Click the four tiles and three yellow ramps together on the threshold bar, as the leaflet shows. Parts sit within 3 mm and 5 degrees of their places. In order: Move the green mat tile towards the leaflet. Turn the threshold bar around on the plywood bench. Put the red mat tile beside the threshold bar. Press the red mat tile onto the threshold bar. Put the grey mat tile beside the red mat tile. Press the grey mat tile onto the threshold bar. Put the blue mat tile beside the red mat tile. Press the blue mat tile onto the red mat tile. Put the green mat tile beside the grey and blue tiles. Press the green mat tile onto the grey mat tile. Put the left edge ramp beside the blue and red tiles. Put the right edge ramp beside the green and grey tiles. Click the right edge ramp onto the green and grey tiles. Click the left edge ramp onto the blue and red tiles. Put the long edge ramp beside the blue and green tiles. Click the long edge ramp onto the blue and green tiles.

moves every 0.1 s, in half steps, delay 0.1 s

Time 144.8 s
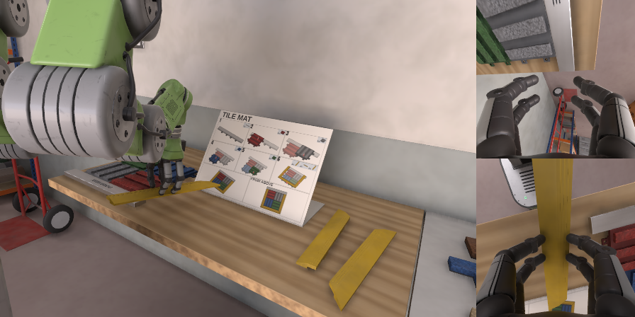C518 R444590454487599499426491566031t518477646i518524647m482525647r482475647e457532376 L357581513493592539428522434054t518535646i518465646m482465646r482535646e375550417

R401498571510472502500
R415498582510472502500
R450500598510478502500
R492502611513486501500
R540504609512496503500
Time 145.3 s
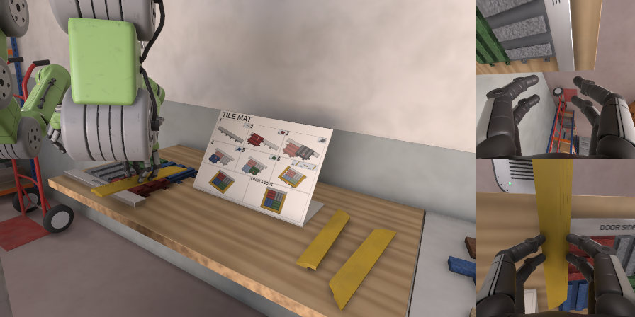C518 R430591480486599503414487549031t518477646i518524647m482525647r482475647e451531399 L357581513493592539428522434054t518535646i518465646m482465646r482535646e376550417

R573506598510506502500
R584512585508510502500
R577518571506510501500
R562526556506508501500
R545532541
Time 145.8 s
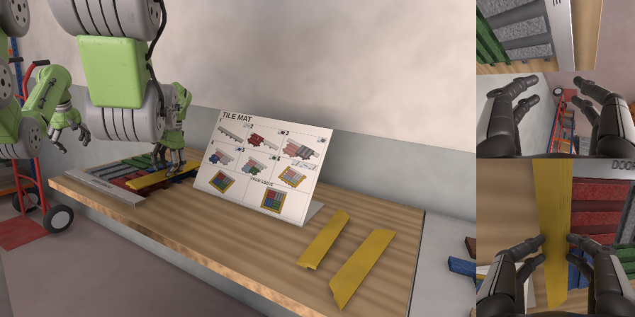C518 R447596499485599507418483554031t518477646i518524647m482525647r482475647e457527417 L357581513493592539428522434054t518535646i518465646m482465646r482535646e376550417

R529532522504504500500
R515524509
hold
R504502497
hold
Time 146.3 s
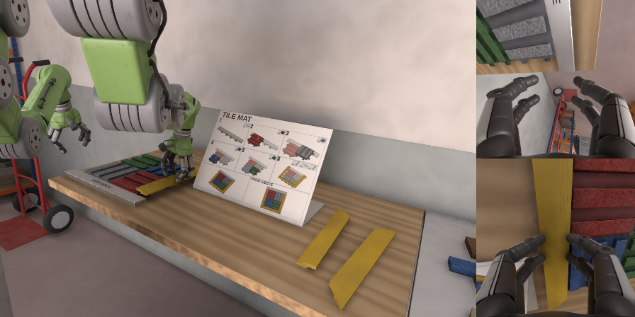C518 R451601502485598509418482555031t518477646i518524647m482525647r482475647e459527420 L357581513493592539428522434054t518535646i518465646m482465646r482535646e376550417

hold
hold
R502504496503500499500
R503510495
R501512494
R501510498
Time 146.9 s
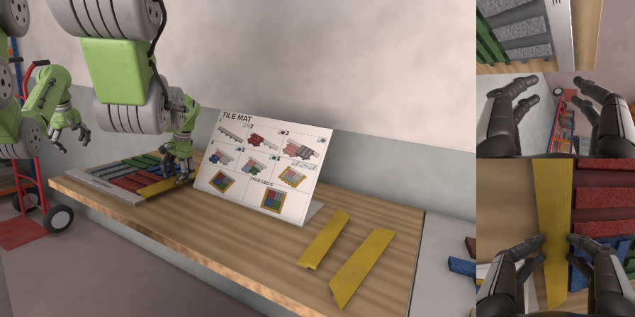C518 R451604502485598510418482555031t518477646i518524647m482525647r482475647e459529419 L357581513493592539428522434054t518535646i518465646m482465646r482535646e376550417

R501508498
R500504500
R499504497
R499502497t500513495r500522492
Rt500509497i500485495m500485495r500516495
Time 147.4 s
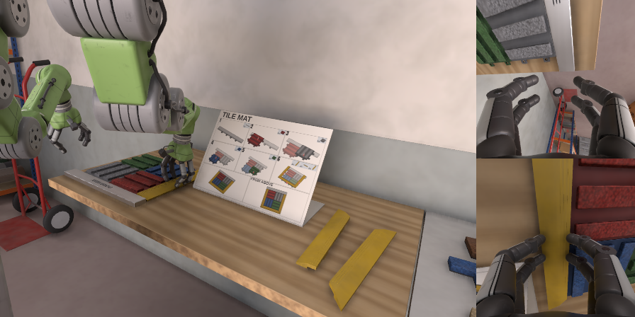C518 R451606502486598510418482555031t518477646i518524647m482525647r482475647e459529419 L357581513493592539428522434054t518535646i518465646m482465646r482535646e376550417

R499496497500500500500t500500499i500496498m500496498r500505498
Rt500485503i500509501m500509501r500484503
Rt500485503i500515503m500515503r500480504
Rr500483503
Ri500505501r500493502
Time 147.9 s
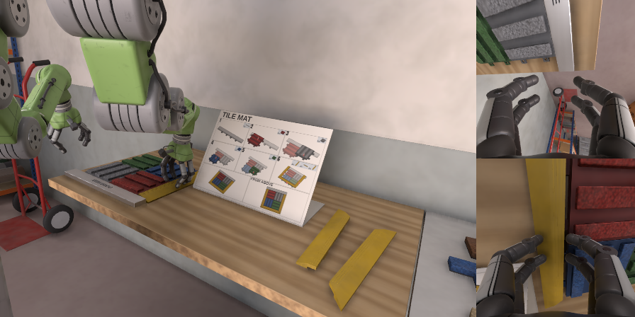C518 R451606502485598510418482555039t518471646i518526646m482528646r482470646e459529420 L357581513493592539428522434054t518535646i518465646m482465646r482535646e376550417

Rr500499500
Ri500504501r500502500
R501496498
R501490498i500505501
R502474496499500497500i500505501
R505460494
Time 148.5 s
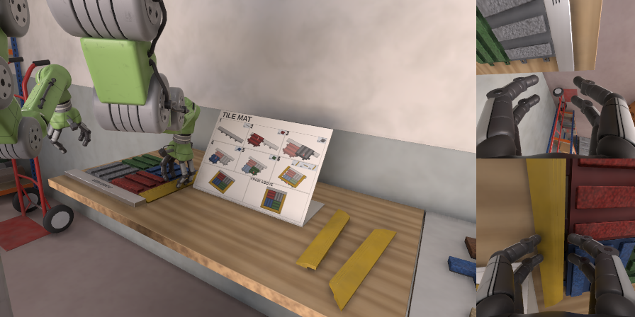C518 R451603502486599510418483555044t518471647i518530647m482529646r482471647e459528419 L357581513493592539428522434054t518535646i518465646m482465646r482535646e376550417

R514454489494500493500i500499500
R523458484491500487500
R523472484491500487500
R518490486493500490500
R509498491496500494500
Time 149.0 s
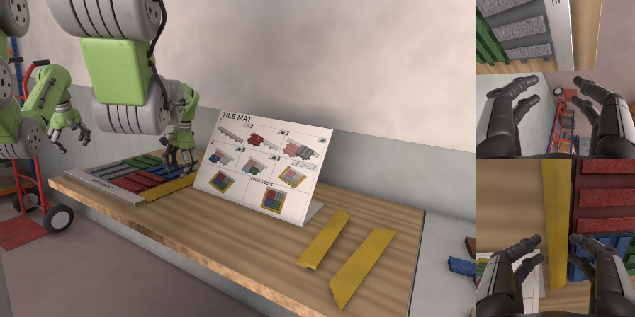C518 R455595499494600505417492556043t518471647i518530647m482529646r482471647e458525419 L357581513493592539428522434054t518535646i518465646m482465646r482535646e376550417

hold
hold
R501498498
hold
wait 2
R503514495
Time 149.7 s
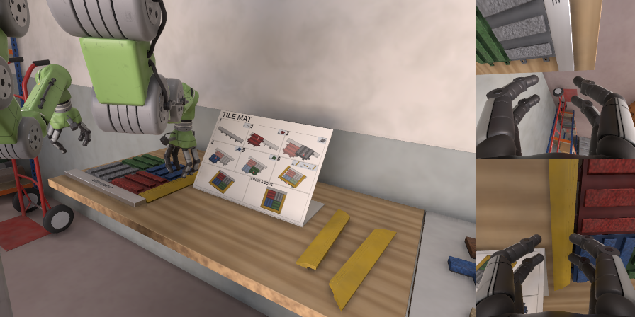C518 R456595499496600503417495556043t518471647i518529647m482529646r482471647e458524419 L357581513493592539428522434054t518535646i518465646m482465646r482535646e376550417

R506532492
R509540491
R508536493
R505530494
R502522496500500500500
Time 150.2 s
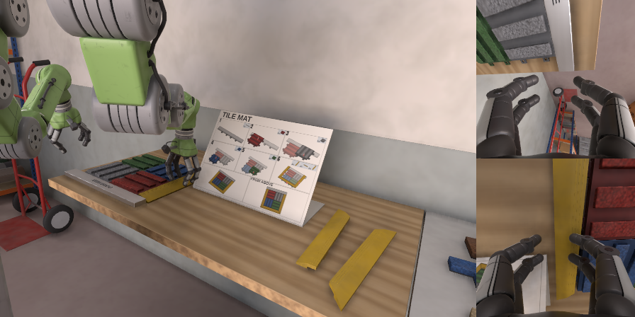C518 R458604497496600503417495556043t518471647i518529647m482529646r482471647e459528419 L357581513493592539428522434054t518535646i518465646m482465646r482535646e376550417

R501518498
R502524496
R503530495m500501501
R505536494i500503502
R506538492m500503502
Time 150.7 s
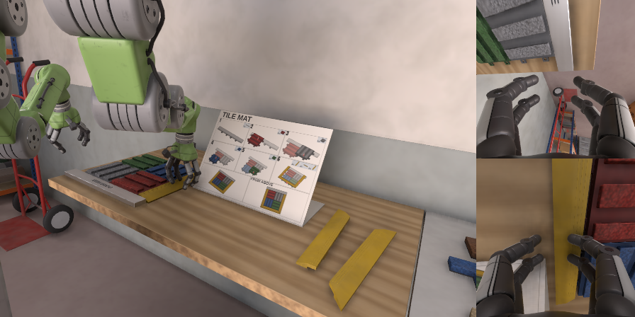C518 R457606498494600505417493555039t518471647i518526645m482526645r482471647e459528420 L357581512493592539428522434054t518535646i518465646m482465646r482535646e375550417

Ri500505503m500504503
R506530492i500506504m500505503
R506522492i500507504m500506504
R506512492i500507504
R503502493i500507504m500506503
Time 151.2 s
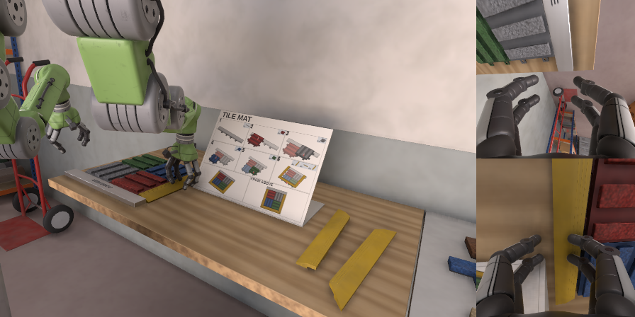C518 R457605498494600505417492555041t518471647i518527646m482527646r482471647e459528419 L357581512493592539428522434054t518535646i518465646m482465646r482535646e375550417

R503486495
R500470496i500505502
R499456497i500501500m500500499
R498456495i500497498m500497499
R501468494i500496498
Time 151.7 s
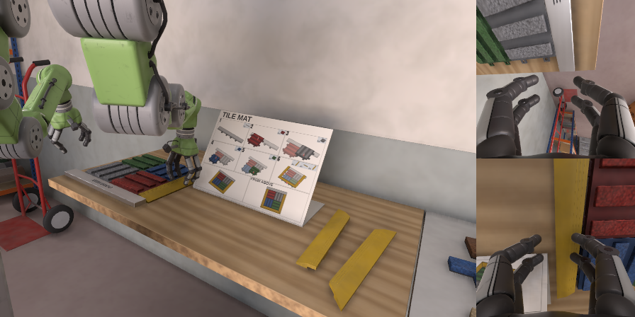C518 R458598498496600503417495556046t518471647i518532648m482531648r482471647e459526418 L357581513493592539428522434054t518535646i518465646m482465646r482535646e376550417

R502480496i500497498m500498499
R501490498
hold
hold
hold
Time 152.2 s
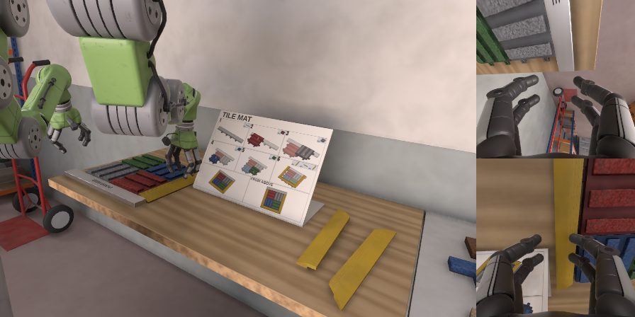C518 R458595497496600503417495556042t518471647i518529647m482529647r482471647e459525418 L357581513493592539428522434054t518535646i518465646m482465646r482535646e375550417

hold
hold
hold
R502498496
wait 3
R502516496
R502532496
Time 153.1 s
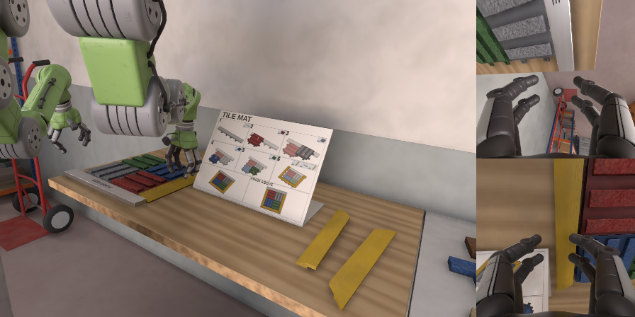C518 R458598497496600503417495556042t518471647i518529647m482529647r482471647e459525418 L357581513493592539428522434054t518535646i518465646m482465646r482535646e376550417

R501540498
R501536498
R502530496500502500500
R501522498
R499520497
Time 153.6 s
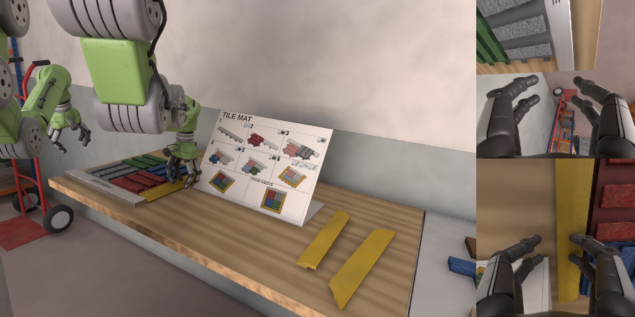C518 R458605497496600503418495557042t518471647i518528646m482528646r482471647e459528420 L357581513493592539428522434054t518535646i518465646m482465646r482535646e376550417

R500522496
R501530494
R503536493498500499500i500503502
R504538491i500504503m500504503
R504540491i500506504m500506503
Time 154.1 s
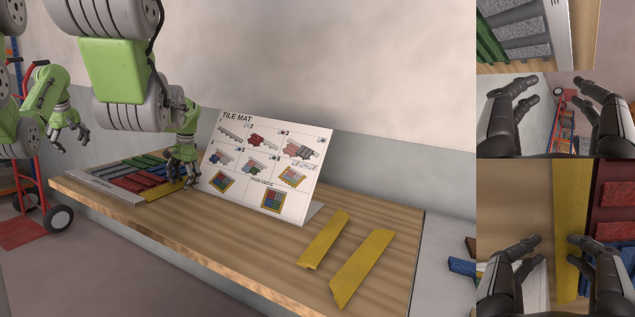C518 R458606498494600506418492556037t518471647i518524644m482524644r482471647e460528420 L357581512493592539428522434054t518535646i518465646m482465646r482535646e375550417

R502540490i500508504m500508504
Ri500510505m500510504
R501532489i500512505m500511505
R501522489i500514506m500513505
R499510488i500515505m500514505
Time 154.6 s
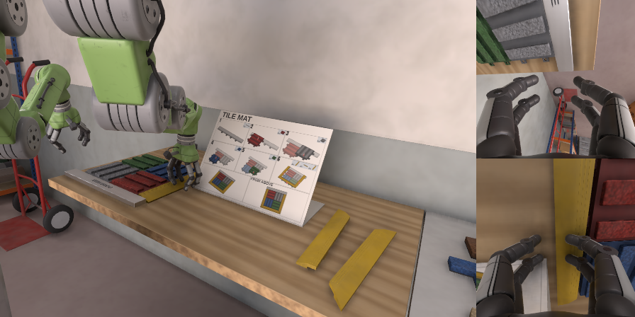C518 R458606498494600505418492556037t518471647i518524645m482524645r482471647e460528420 L357581512493592539428522434054t518535646i518465646m482465646r482535646e376550417

R498498490i500515505m500514505
R494482493i500515503m500513503
R494466495
R497452496i500497498m500497498
R500456496i500492498m500492498
